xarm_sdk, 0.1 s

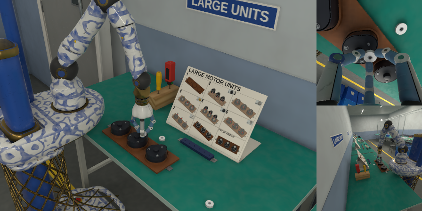R 247 -267 77, 0 0 -100, 28 -96 0, 25, tips 0 -19 146, 18 11 146, -18 11 146. Base. Camera -468 -1108 871, 59 62 -51, 72 -69 1
arm.set_servo_cartesian([247.0, -266.9, 77.1, -179.8, -0.1, 16.4])
arm.set_gripper_position(147)
arm.move_thumb(0.0, -18.8, 146.2)
arm.move_index(18.1, 10.9, 145.9)
arm.move_middle(-18.0, 10.5, 146.4)
base.move(0.0, 0.0, 0.0)

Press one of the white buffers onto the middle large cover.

arm.set_servo_cartesian([246.6, -267.0, 77.2, -179.8, -0.1, 16.5])
arm.set_gripper_position(58)
arm.move_thumb(0.0, -15.8, 145.1)
arm.move_index(15.5, 9.7, 144.8)
arm.move_middle(-14.3, 8.7, 145.2)
